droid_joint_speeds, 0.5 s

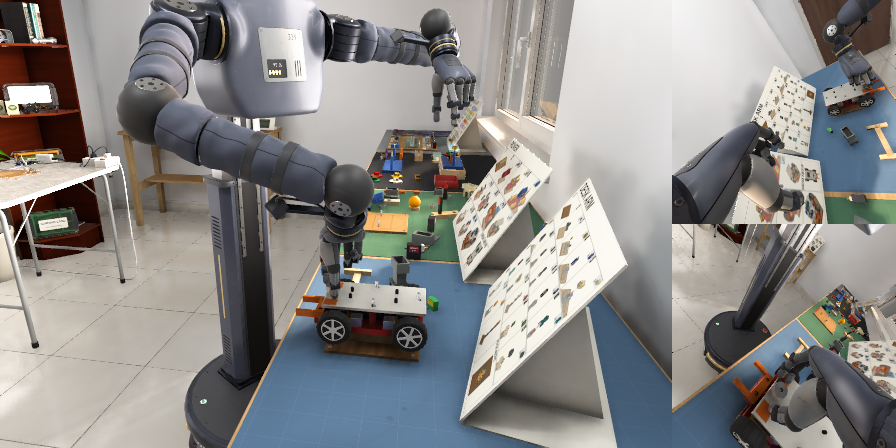R joints 62 36 -84 70 108 -84 -113, 478 -191 856, 1 1 -100, -78 63 0, 37, tips 15 21 124, 24 73 125, 6 73 125, -10 40 66, -21 39 60. L joints 72 71 -66 136 69 -69 36, 430 200 1103, 1 0 -100, -87 50 0, 46, tips 15 -5 124, 15 -88 125, 6 -44 74, -10 -40 66, -22 -39 60. Torso joints 779. Base. Camera 996 -687 1216, -68 66 -33, 70 72 0

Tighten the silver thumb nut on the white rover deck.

[0.20, -0.39, -0.37, -0.06, -0.52, -0.58, -1.38, 0.62, 0.000, 0.000, 0.000, 0.000, 0.000, 0.000, 0.000, 0.000, 0.000, 0.000, 0.000, 0.000, 0.000, 0.000, 0.000, 0.00, 0.00, 0.00, 0.00, 0.00, 0.00, 0.00, 0.52, 0.000, 0.000, 0.000, 0.000, 0.000, 0.000, 0.000, 0.000, 0.000, 0.000, 0.000, 0.000, 0.000, 0.000, 0.000, 0.001, 0.000, 0.000, 0.000]
